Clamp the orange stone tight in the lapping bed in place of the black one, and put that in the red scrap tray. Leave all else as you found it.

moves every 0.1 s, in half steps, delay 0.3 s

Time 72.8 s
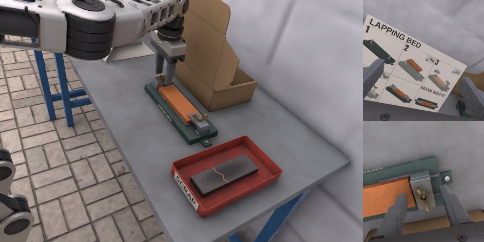C540 R505611422498600503448496586048e471551357 L404532501585537537549468419110e300556489

R500500500500500500460
R500500500500500500460
R500500500500500500466
hold
R500500500500500498500
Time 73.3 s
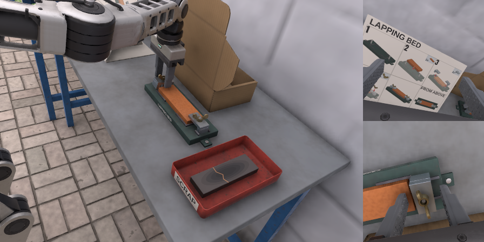C540 R505613422498600503448496586034e471552358 L404532501585537537549468419110e300556489

R500498500504500490500
R502494500508500480500
R502494500508500476500
R500492500508500478500
R498494500506500488500
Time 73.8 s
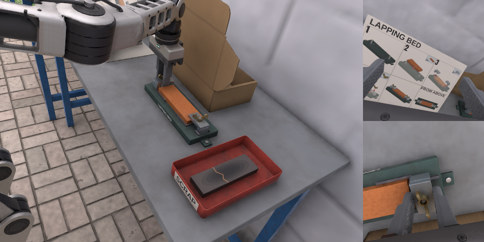C540 R505613422503600505448498586028e471552356 L404532501585537537549468419110e300556489

hold
hold
hold
R500498500500544500500
R500498500498586500500 L500500500
R500498502496600502500
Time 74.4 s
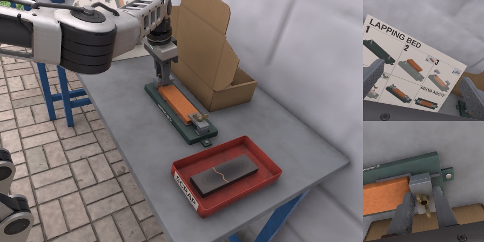C540 R505612422516598510448500586028e473552348 L404532501585537537549468419110e300556489

R500498500494604504500
R500498500494604504500
R500500500494600502500
R500502500494586500500
R500504500494570500500
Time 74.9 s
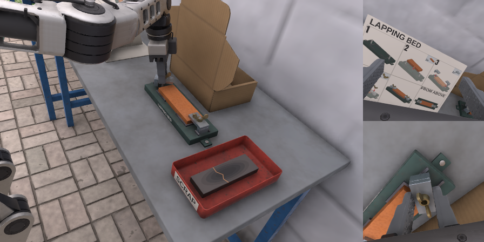C540 R505612422516599495518503598028e471552357 L404532501585537537549469419110e300556489

R500504500498556498500
R500504500502544492500
R500502500504530490500
R500504500504518488500
R500506500504504492500
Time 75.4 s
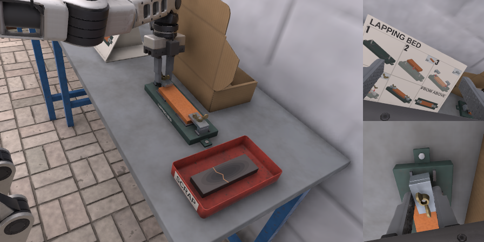C540 R505613422505598481581507558028e466552370 L404532501585537537549469419110e300556489

R500504500502492498500
R500502500500490502500
R500502500498492502500
R500502500500494502500
hold
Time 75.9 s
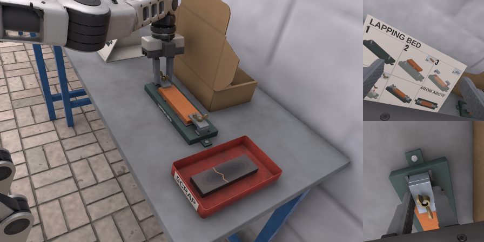C540 R505614422510598484588499548028e467553367 L404532501585537537549468419110e300556489

hold
R500502500500500500520
R498500500502500502500
R490488498518500512500
R484474498532500520500
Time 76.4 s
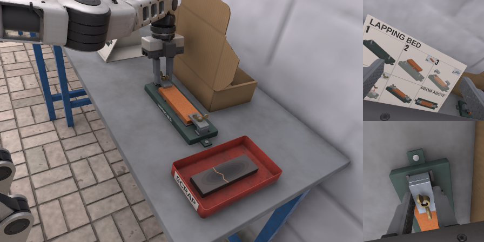C540 R505614422510598484586500552028e467553367 L404532501585537537549468419110e300556489

R478476506524500514500
R472488516510500506500
R466496512
R464500496
R472500480
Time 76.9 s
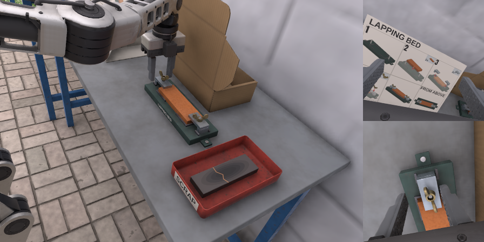C540 R502610422501600499586500552048e471553358 L404532500585537537549469419110e300556489

R478500470
R484500458
R490500448
R508494456
R522500474
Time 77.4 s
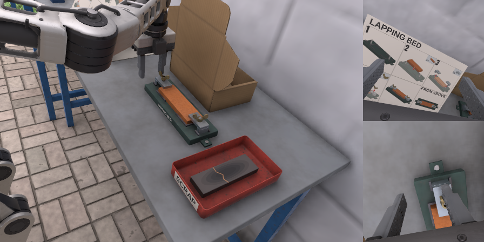C540 R496610423501600503585497553053e472554352 L404532502585537537549468419110e300556489

R522502484
R518500490
R512500496
R504500500
hold
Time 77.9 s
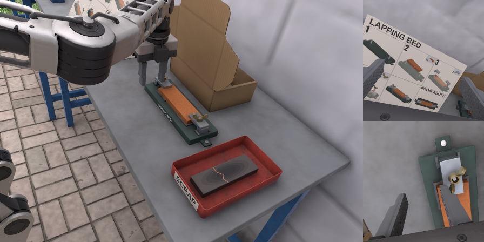C540 R498610412499600500586500552048e473554344 L404532501585537537549468419110e300556489

hold
R488500506
R478500514
R474502526
R478502538
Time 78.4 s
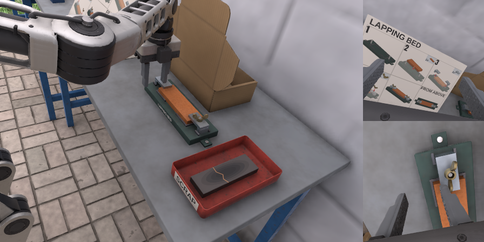C540 R499609412499600500586500552048e473554345 L404532501585537537549468419110e300556489

R496500546
R518500544
R536500522
R546500496
R540500474
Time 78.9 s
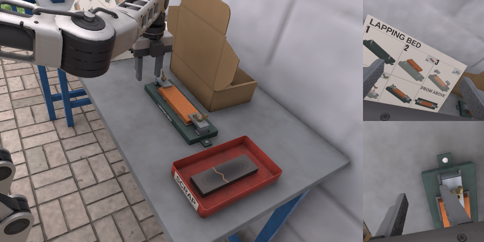C540 R494610420499600500586500552048e472554352 L404532501585537537549469419110e300556489

R528500458
R506502448
R480502452
R460500478
R452500504
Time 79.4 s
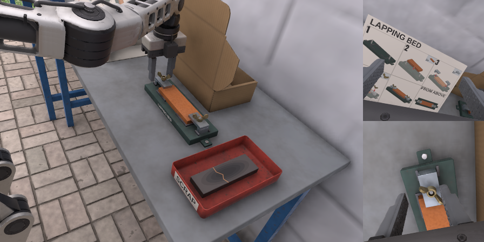C540 R504610419499600500585500552048e472553354 L403532501585537537549468419110e300556489

R458502528
R474502544
R498500550
R522498544
R540500518
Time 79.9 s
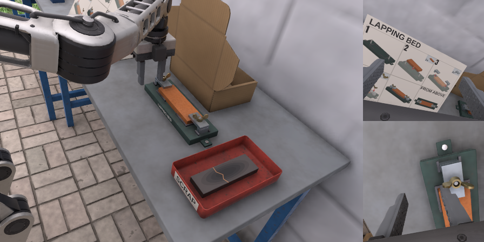C540 R495610415500600500586500551048e473554347 L404532501585537537549468419110e300556489

R546500492
R540500470
R528500456
R502500448
R474502456
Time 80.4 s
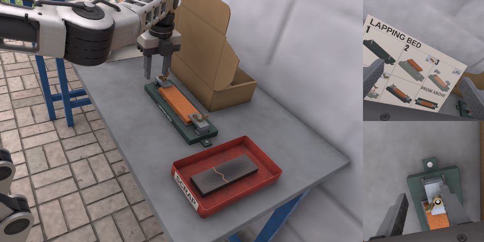C540 R501610422499600500585501552047e471553357 L403532501585537537549468419110e300556489

R458502484
R452502512
R462500536
R478500546
R504500548
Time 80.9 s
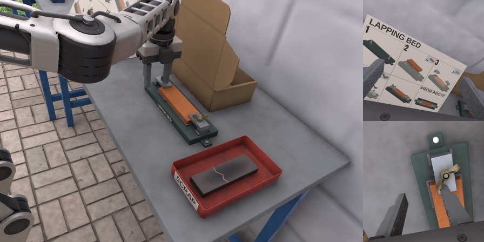C540 R499610413500600500586500552048e473554345 L404532501585537537549469419110e300556489

R532500538
R544500512
R544500484
R536500462
R524500450
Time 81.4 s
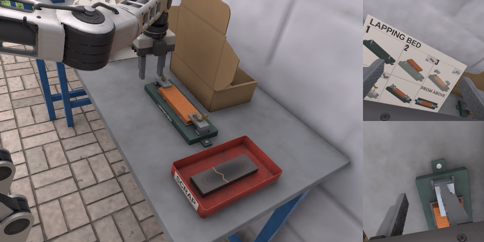C540 R497610423499600500586501551047e471554356 L403532501585537537549469419110e300556489

R494502452
R466500464
R456500492
R454500518
R466502540
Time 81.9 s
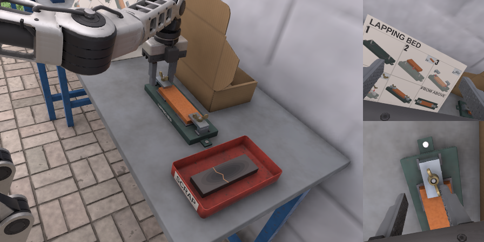C540 R503610415500600500586500552049e473554349 L404532501585537537549469419110e300556489

R482502550
R510500548
R538500532
R546500504
R542500478
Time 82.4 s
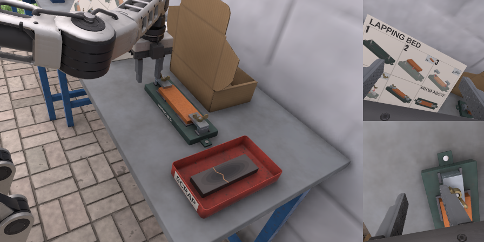C540 R494611420499600500586500552048e472555351 L404532501585537537549469419110e300556489

R532500458
R518500448
R486502454
R460500472e506512454
R454500498e500514482
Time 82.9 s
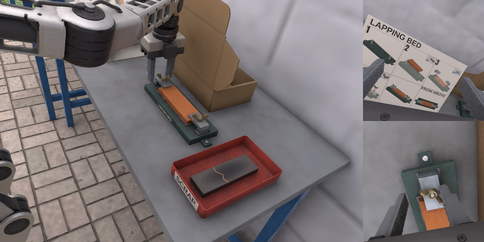C540 R503611419499600500585500552048e472553354 L403532501585537537549468419110e300556489

R458500524
R470500544
R486500552
R516500544
R542500526
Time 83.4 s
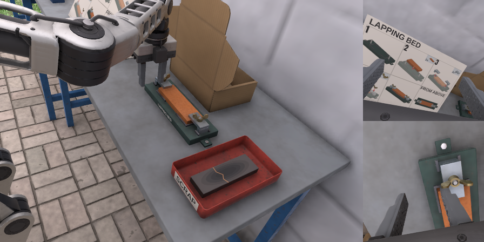C540 R496611415500600500586500551048e473556346 L404532501585537537549469419110e300556489

R542500504
R530500490
R516500488
hold
R508500492
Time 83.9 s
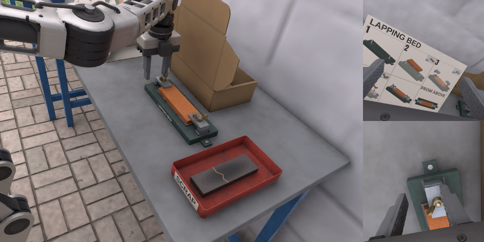C540 R500611423499600500586501552047e470554358 L404532501585537537549469419110e300556489

hold
R508500494498496498500
R506500498498466498500
R504502504500432498500
R502502502500416498500
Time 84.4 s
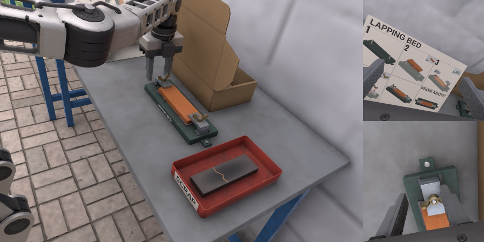C540 R501611423499600501585501553047e471554357 L403532501585537537549468419110e300556489

R506500494500412498500
R510500492500412500500
R512500494500412500500
R512500498500412500500
R512500500500420500496
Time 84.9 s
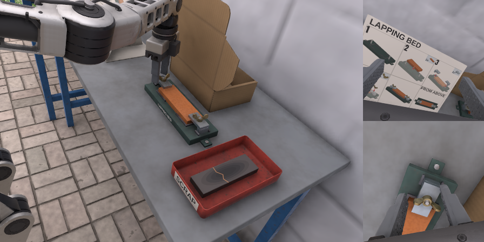C540 R503611422500600500532500595048e471553358 L404532501585537537549468419110e300556489

R506502500500450500500
R502504500500482500460
R500502500500498500460
R500500500498502500485
hold
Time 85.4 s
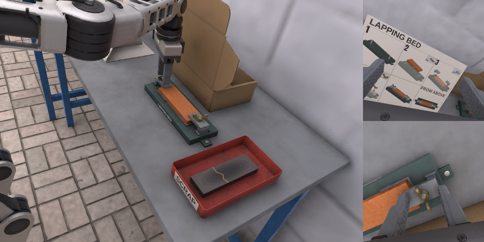C540 R505611422500600500469500595029e471552359 L404532501585537537549468419110e300556489

R500500500500506500500
R500500500500536500500
R500500500500570500500
R500500500500586500500
R500500500500590500500
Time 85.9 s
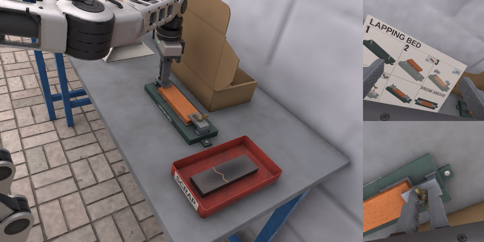C540 R505611422500600500474500597014e470552359 L404532501585537537549468419110e300556489

R500500500500590500500
R500500500500590500500
R500500500498592500500
R500500500498586500500
R498500500500556500500
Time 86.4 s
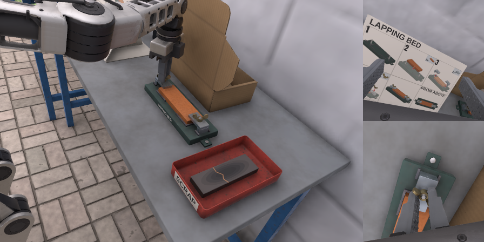C540 R505611422499600500551500586015e470552359 L404532501585537537549469419110e300556489

R498500500500524500500
hold
hold
R498500500498540500500
R498500500498568500500
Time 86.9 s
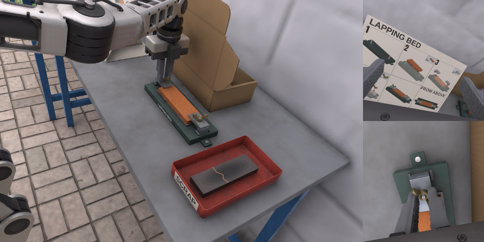C540 R505612422499600500585500553015e470553359 L404532501585537537549469419110e300556489

R498500500498550500500
R498500500498522500500
hold
hold
R498500500500508500533
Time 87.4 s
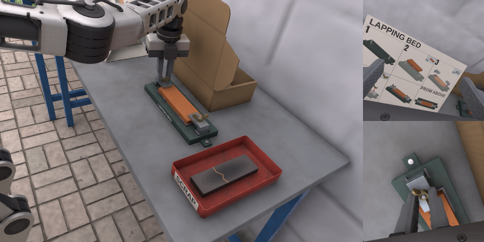C540 R505612422499600500596500527015e470553359 L404532501585537537549469419110e300556489

hold
hold
hold
R500484498500504498500
R500456496502504498500
R496438486508512494532
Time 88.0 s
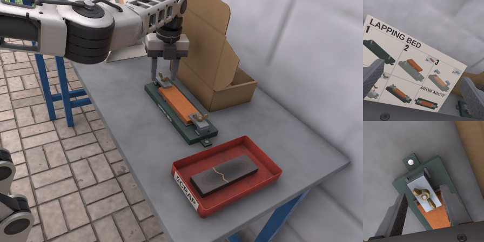C540 R505611422499600500597500524048e470553359 L404532501585537537549468419110e300556489

R490438472516524486500e518494416
R484442458524532480500e516502394
R480446450528538476500
R478450446532542476500
R478454444532542476500
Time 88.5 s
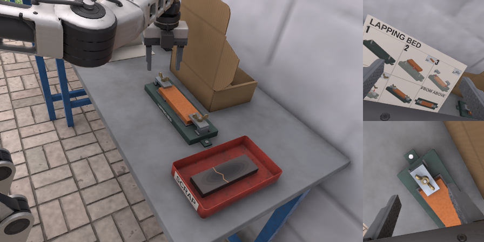C540 R504600419506600507599493514080e473550348 L404532501585537537549468419110e300556489

R480458446530538476500
R482464456526532480500
R486472468520524486500
R494486484510514494500
R500496496
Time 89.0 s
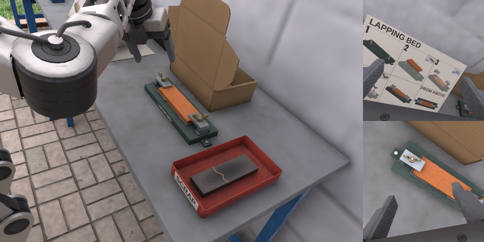C540 R499586404536589527592472471080e472550318 L404532501585537537549468419110e300556489

hold
hold
hold
hold
hold
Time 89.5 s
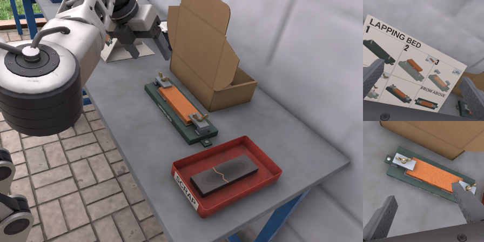C540 R497582399545584530585469458080e470550312 L404532501585537537549468419110e300556489

hold
hold
hold
hold
hold
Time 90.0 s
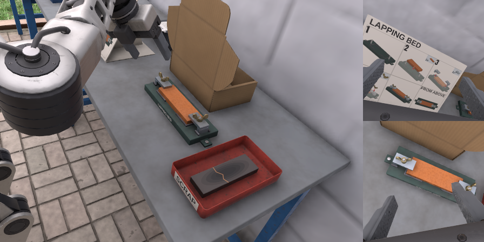C540 R497582399545584530585469458080e470550312 L404532501585537537549469419110e300556489

hold
hold
hold
hold
hold
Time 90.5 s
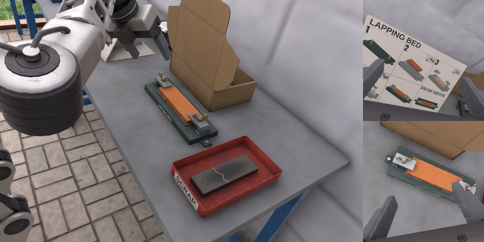C540 R497582399545584530585469458080e470550312 L404532501585537537549469419110e300556489

done
